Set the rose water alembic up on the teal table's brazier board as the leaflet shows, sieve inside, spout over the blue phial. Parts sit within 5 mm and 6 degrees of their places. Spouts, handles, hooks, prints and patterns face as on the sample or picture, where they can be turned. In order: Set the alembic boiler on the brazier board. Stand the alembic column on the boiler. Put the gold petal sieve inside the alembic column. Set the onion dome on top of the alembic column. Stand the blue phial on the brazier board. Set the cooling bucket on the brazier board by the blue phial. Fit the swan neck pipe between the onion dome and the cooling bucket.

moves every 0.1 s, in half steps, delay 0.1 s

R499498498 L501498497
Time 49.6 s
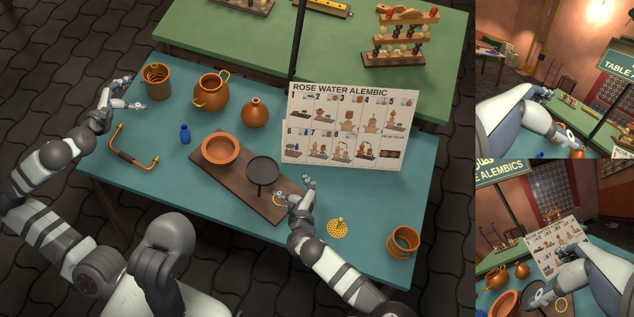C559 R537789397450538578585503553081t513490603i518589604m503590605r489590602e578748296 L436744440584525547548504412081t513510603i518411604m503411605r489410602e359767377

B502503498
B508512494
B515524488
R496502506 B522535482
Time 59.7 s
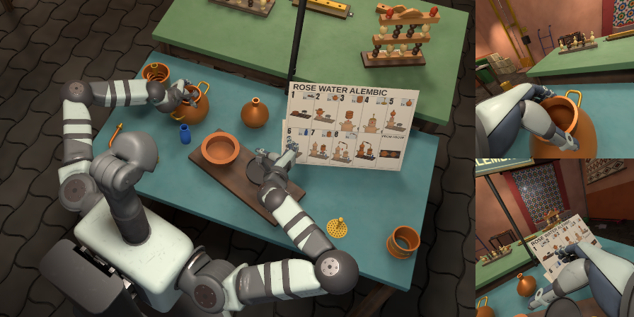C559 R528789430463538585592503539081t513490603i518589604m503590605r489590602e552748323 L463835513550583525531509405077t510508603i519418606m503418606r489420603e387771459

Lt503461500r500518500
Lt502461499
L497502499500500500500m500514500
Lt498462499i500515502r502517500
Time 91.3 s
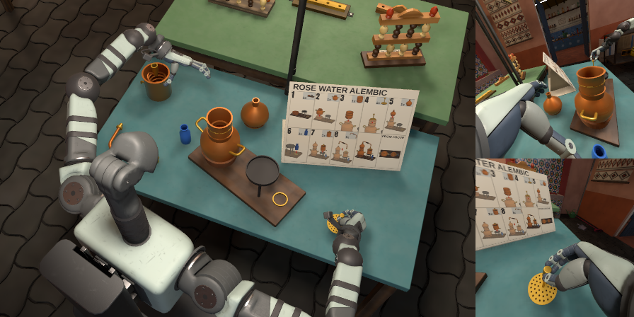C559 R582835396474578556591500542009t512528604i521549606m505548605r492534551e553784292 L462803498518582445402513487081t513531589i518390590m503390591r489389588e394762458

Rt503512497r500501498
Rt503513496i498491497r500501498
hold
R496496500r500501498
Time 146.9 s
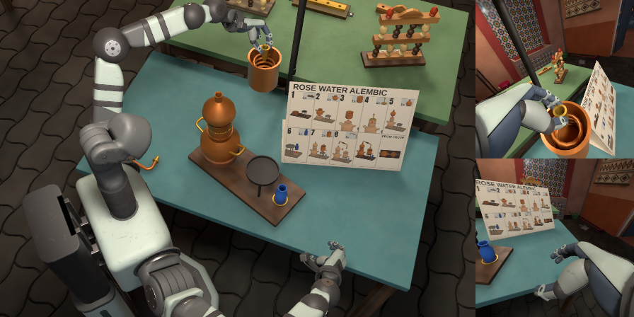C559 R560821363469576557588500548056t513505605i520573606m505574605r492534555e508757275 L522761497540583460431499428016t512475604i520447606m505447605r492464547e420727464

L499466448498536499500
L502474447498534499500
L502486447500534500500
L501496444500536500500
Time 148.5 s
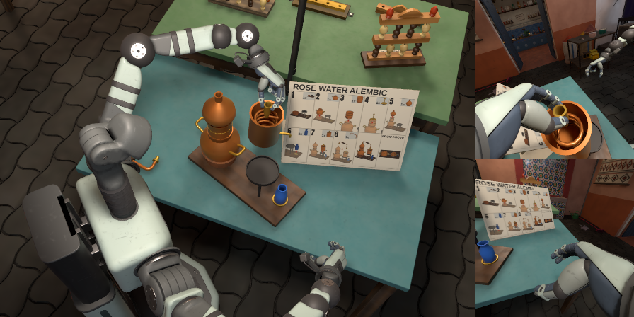C559 R560821363469576557588500548056t513505605i520573606m505574605r492534555e508757275 L524775453483583447404499529016t512475604i520447606m505447605r492464547e435737470

L498542450498532499500
L495540450498528499500
L494536456500524500500
L495530462500520500500
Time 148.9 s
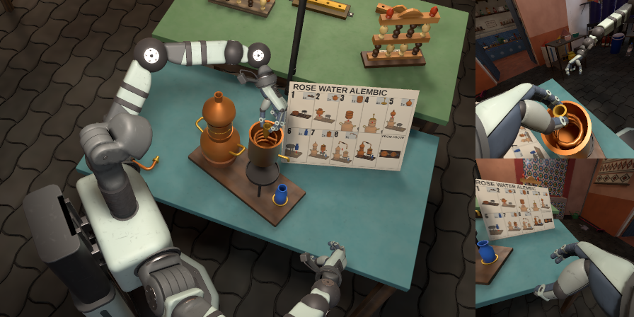C559 R560821363469576557588500548056t513505605i520573606m505574605r492534555e508757275 L524785442471583452414499551016t512475604i520447606m505447605r492464547e442741470

L497522470500514500500
L497514482500510500500
L496506491
hold
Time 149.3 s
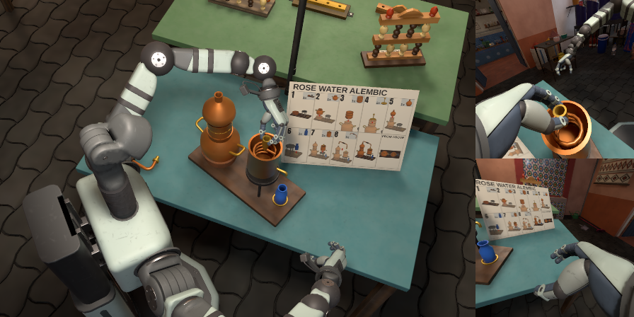C559 R560821363469576557588500548056t513505605i520573606m505574605r492534555e508757275 L523791436466583455420499559016t512475604i520447606m505447605r492464547e447743469

L496496500
hold
hold
hold
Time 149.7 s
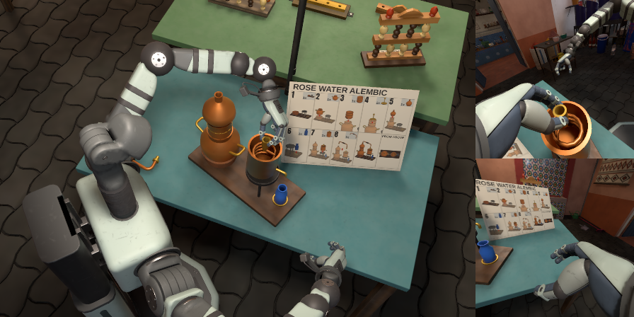C559 R560821363469576557588500548056t513505605i520573606m505574605r492534555e508757275 L523791436466583455419499559016t512475604i520447606m505447605r492464547e447743469

hold
hold
hold
L496496502t505479492i499511496m499508497
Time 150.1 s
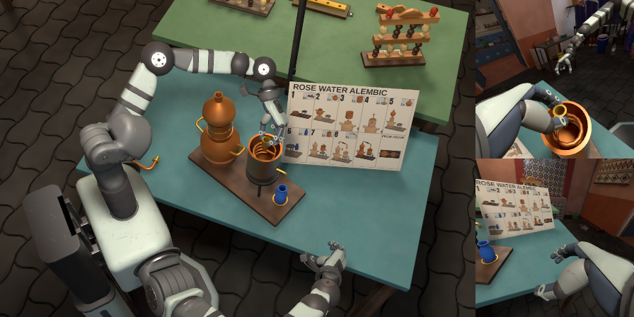C559 R560821363469576557588500548056t513505605i520573606m505574605r492534555e508757275 L523791436466583455419499559016t512475604i520447606m505447605r492464547e447743469

hold
hold
hold
L496496500501504498500
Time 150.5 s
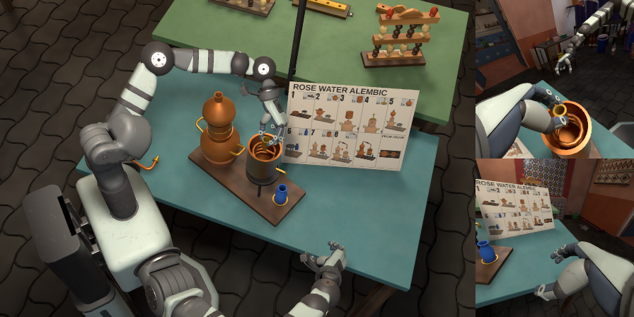C559 R560821363469576557588500548056t513505605i520573606m505574605r492534555e508757275 L523791436466583455419499559015t513475604i521447606m505447605r492464547e447743469

L497498498501508498500
L498500499499510497500
L498502499499510497500
L496502500499510497500
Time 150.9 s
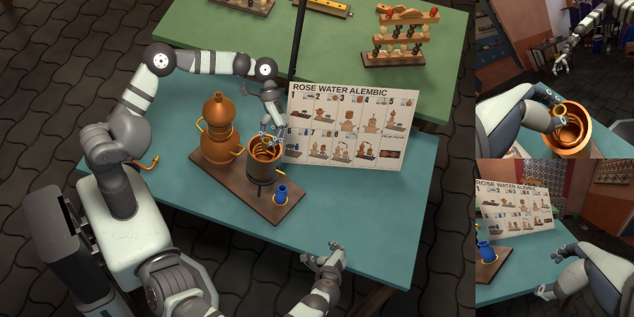C559 R560821363469576557588500548056t513505605i520573606m505574605r492534555e508757275 L523792436464583458423500564015t513475604i521447606m505447605r492464547e448744468

L496500500500510496500
L497500498501508498500
L498502499501506498500
L498502499
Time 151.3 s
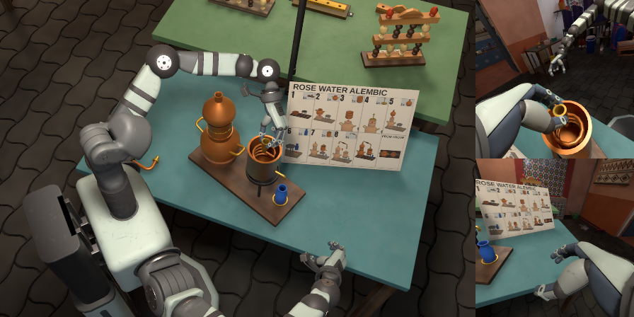C559 R560821363469576557588500548056t513505605i520573606m505574605r492534555e508757275 L523793435463584460428501569015t513475604i521447606m504447605r492464547e450745468

Lt503480493
hold
hold
hold
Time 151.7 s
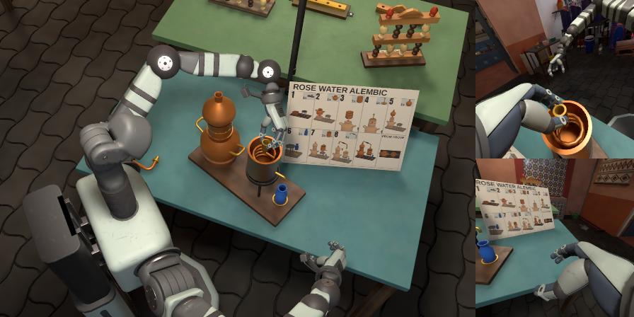C559 R560821363469576557588500548056t513505605i520573606m505574605r492534555e508757275 L523794435463584461428501570015t513475604i521447606m504447605r492464547e451745468

L497496501498504499500
L496496500499508497500
L496498500501510498500
L497496501501510498500
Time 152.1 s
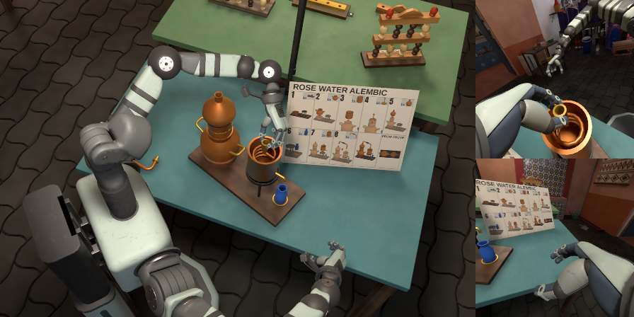C559 R560821363469576557588500548056t513505605i520573606m505574605r492534555e508757275 L523794435463585462431502572015t513475604i521447606m504447605r492464547e451746468

L497496501499510497500
L497496501499510497500
L496498500501510498500
L496498500501508498500
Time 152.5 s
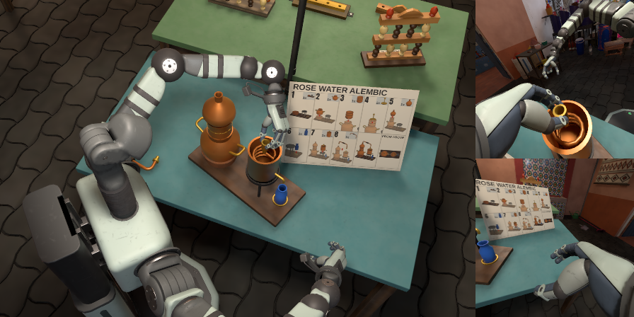C559 R560821363469576557588500548056t513505605i520573606m505574605r492534555e508757275 L523794435461585465437503578015t513475604i521447606m504447605r492464547e453748468

L496500500499506497500
L497506501498506499500
L497510501
L497508501500500500500t502480493
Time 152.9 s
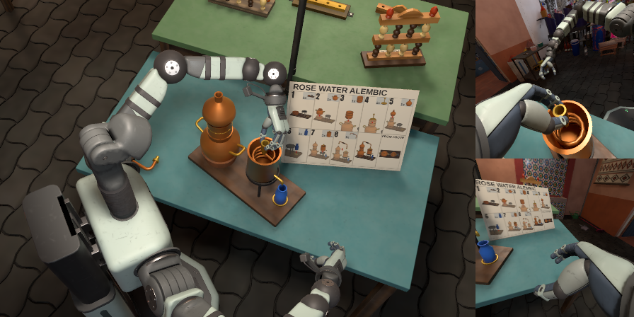C559 R560821363469576557588500548056t513505605i520573606m505574605r492534555e508757275 L523796435460586467441503581015t513475604i521447606m504447605r492464547e455749467

L497504501
L496500500
L496500500
hold
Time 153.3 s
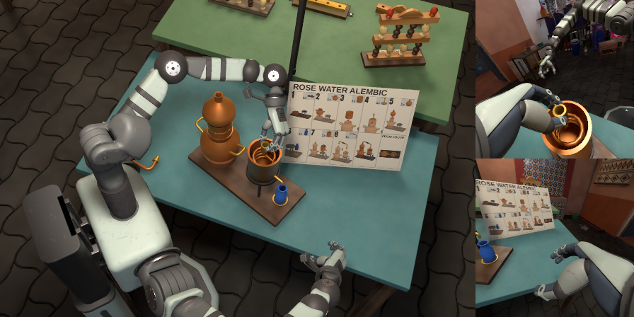C559 R560821363469576557588500548056t513505605i520573606m505574605r492534555e508757275 L523797435460586467441503580015t512475604i521447606m504447605r492464547e455750467

hold
L497498501500502500500
L497496501500504500500
L497496501500504500500
L497496501500504500500
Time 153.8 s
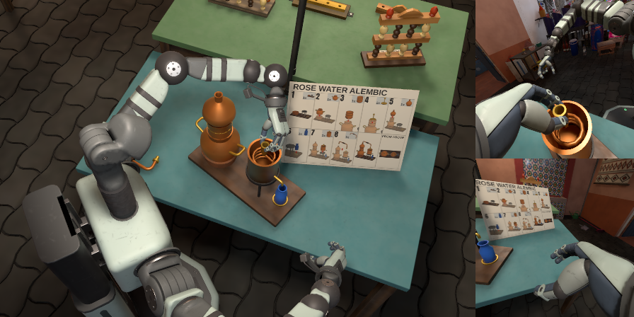C559 R560821363469576557588500548056t513505605i520573606m505574605r492534555e508757275 L523797435459586468442503581015t512475604i521447606m504447605r492464547e456750467

L497496501498504499500
L497496501498504499500
L497494501500504500500
L497494501500506500500
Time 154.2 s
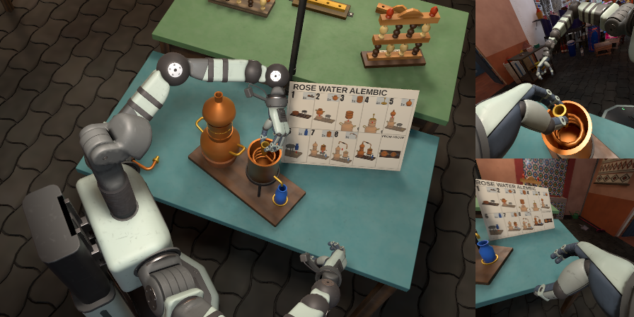C559 R560821363469576557588500548056t513505605i520573606m505574605r492534555e508757275 L523797435459586469445503583015t512475604i521447606m504447605r492464547e457751467

hold
L496496500500504500500
L496496500501506498500
L498494499
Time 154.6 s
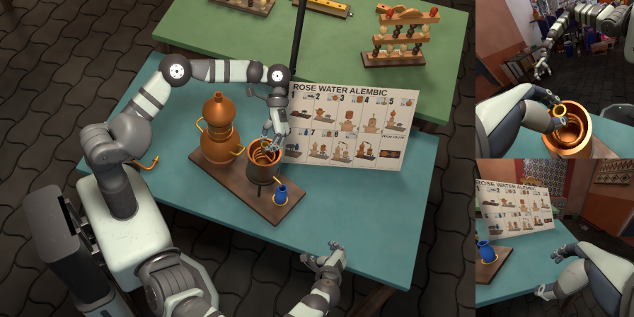C559 R560821363469576557588500548056t513505605i520573606m505574605r492534555e508757275 L523797435457586471448503585015t512475604i521447606m504447605r492464547e458752467

L498494499500504500500
L496494500500504500500
L496496500500504500500
L497496501500504500500
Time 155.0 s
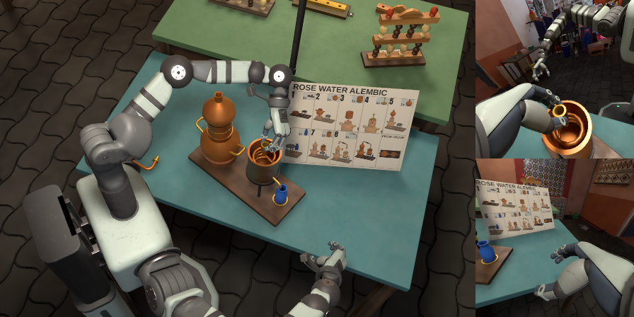C559 R560821363469576557588500548056t513505605i520573606m505574605r492534555e508757275 L523797435457586472450503587015t512475604i521447606m504447605r492464547e459752466

L497496501498506499500
hold
L496496500500504500500
L496496500500504500500
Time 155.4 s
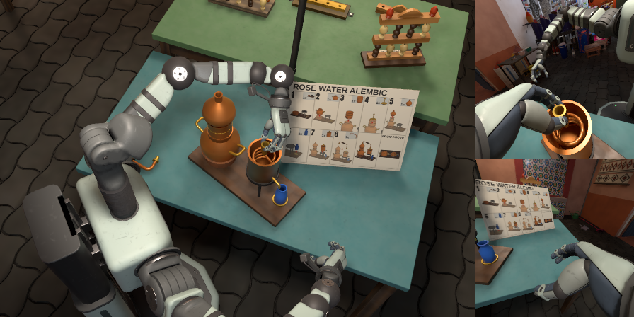C559 R560821363469576557588500548056t513505605i520573606m505574605r492534555e508757275 L523797435456586473454503588015t512475604i521447606m504447605r492464547e460754466

L497496501500504500500
L497496501500504500500
L496498500500506500500
hold
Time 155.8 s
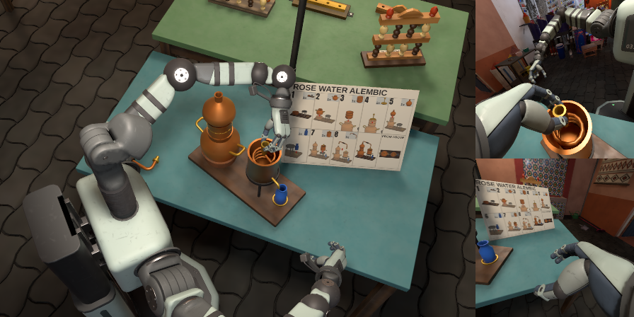C559 R560821363469576557588500548056t513505605i520573606m505574605r492534555e508757275 L523797435455586475457503590015t512475604i521447606m504447605r492464547e461755465

L497498501500504500500
L497498501500504500500
L498498499500504500500
L497498501500506500500t504480493i498512496
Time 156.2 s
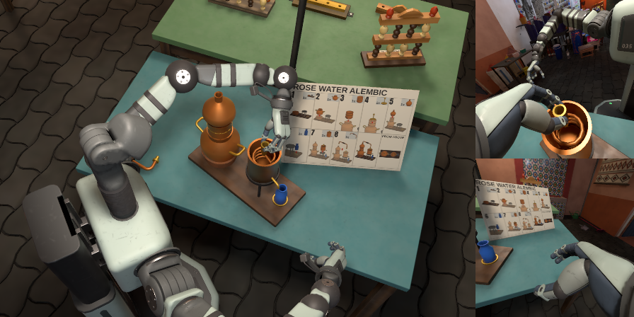C559 R560821363469576557588500548056t513505605i520573606m505574605r492534555e508757275 L523797435454586477460503591015t512475604i521447606m504447605r492464547e462756465

hold
L496498500498504499500
hold
hold
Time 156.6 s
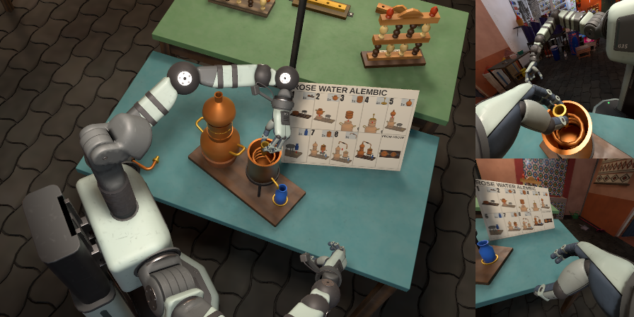C559 R560821363469576557588500548056t513505605i520573606m505574605r492534555e508757275 L523797435454586478463504593015t513475604i521448606m504447605r492464547e463757464

L497496501500496500500
L497496501500492500500
L496494502500490500500
L496494502500488500500
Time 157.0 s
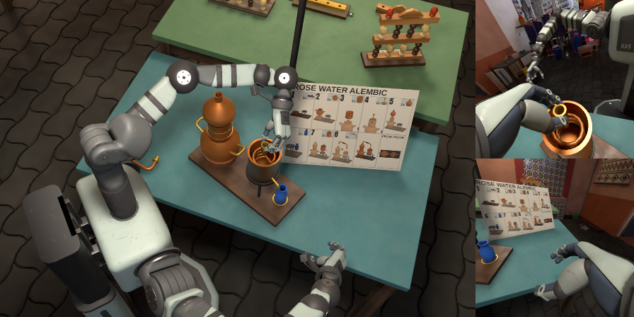C559 R560821363469576557588500548056t513505605i520573606m505574605r492534555e508757275 L523797435454586476459503591015t513475604i522448606m504447605r492464547e463756464

L497494501500488500500
L497494501500488500500
L496494500500488500500
L497496501500488500500
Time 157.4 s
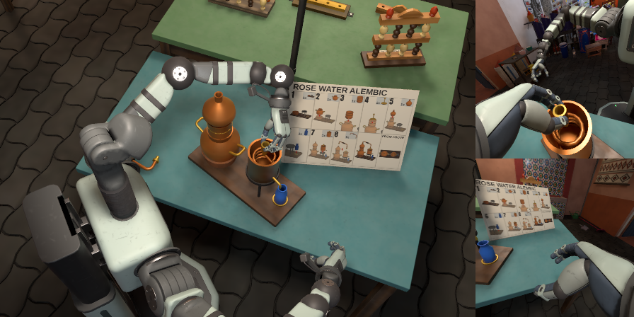C559 R560821363469576557588500548056t513505605i520573606m505574605r492534555e508757275 L523797435456586472451503587015t512475604i521448606m504447605r492464547e460754466

L496496502500488500500
L496498502498490499500
L497498501499492497500
L497498501500492500500
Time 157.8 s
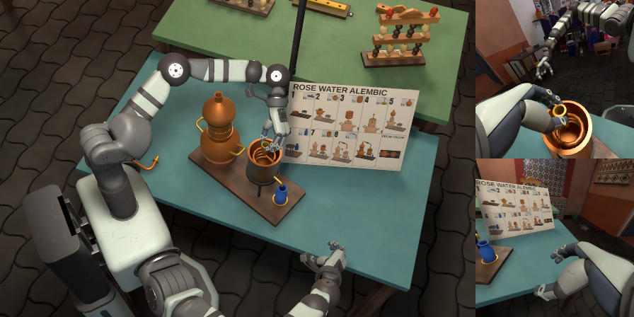C559 R560821363469576557588500548056t513505605i520573606m505574605r492534555e508757275 L523797435459586469444504583015t513475604i522448606m504447605r492464547e457751467

L496498500500494500500
hold
L497498501500498500500
hold
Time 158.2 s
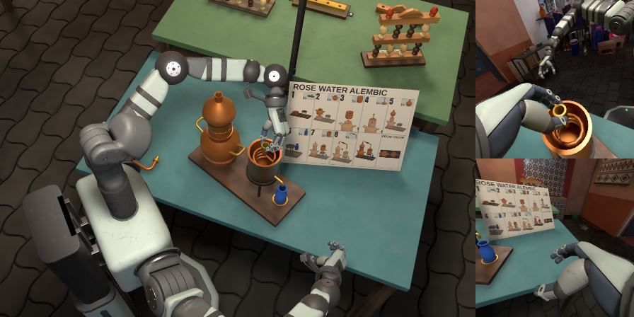C559 R560821363469576557588500548056t513505605i520573606m505574605r492534555e508757275 L523797435460586467441503581015t513475604i522448606m504447605r492464547e456750467

hold
L496500502t502484495i498509497m500506498
Lt501495499i499503499m500502499
L497498501t500501500i500499500m500499500
L497498501
Lt500501500m500499500
Li500499500m500499500
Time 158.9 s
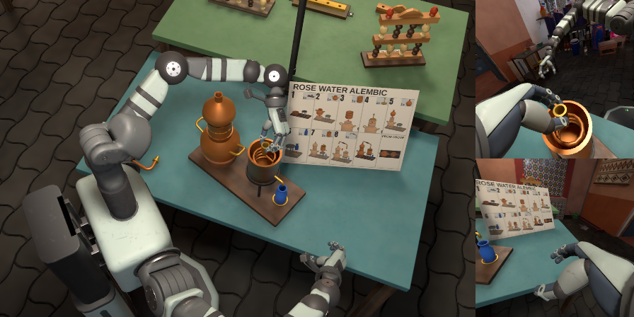C559 R560821363469576557588500548056t513505605i520573606m505574605r492534555e508757275 L523797435460586467441503581019t513477605i522445606m504446605r492464547e456750467

hold
L500490504t500504500i500496500m500496500
L503480507t500507500i499492499m500493500r500501504
L509464508t500510500i499488498m500490500
L512448507t500510500i498489499m501490500r500501504
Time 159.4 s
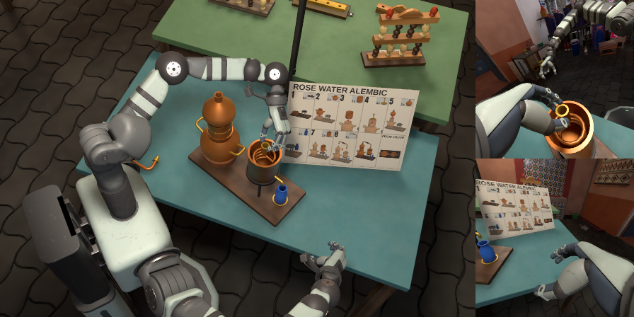C559 R560821363469576557588500548056t513505605i520573606m505574605r492534555e508757275 L524795436460586467441503580026t513480605i522441606m504442605r492464548e456750467

L501444484i499494500r500501504
L484448453t500503500r500501504
L469464429r500501504
L459486418i500501500
